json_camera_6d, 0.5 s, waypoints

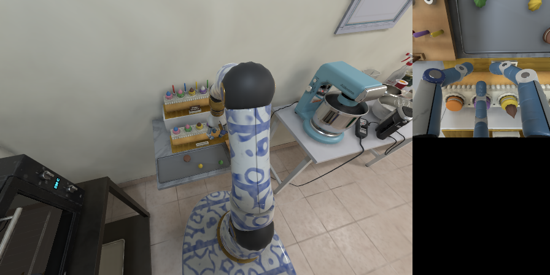R 48 -16 793, 0 63 78, -96 -21 17, 29, tips 0 -23 147, 20 12 147, -19 11 146. Base. Head -14 51. Camera 724, 0 -63 -78
{"arm": {"position": [0.048, -0.016, 0.793], "rotation": [-0.273, 0.749, -0.604, -0.962, -0.211, 0.174], "gripper": 0.029, "thumb": [0.000, -0.023, 0.147], "index": [0.020, 0.012, 0.147], "middle": [-0.019, 0.011, 0.146]}, "base": [0.000, 0.000, 0.000], "head": [-0.251, 0.892]}

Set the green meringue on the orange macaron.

{"arm": {"position": [0.075, 0.105, 0.780], "rotation": [-0.273, 0.746, -0.608, -0.962, -0.208, 0.177], "gripper": 0.029, "thumb": [0.000, -0.023, 0.147], "index": [0.019, 0.012, 0.147], "middle": [-0.019, 0.011, 0.147]}, "base": [0.000, 0.000, 0.000], "head": [-0.248, 0.891]}
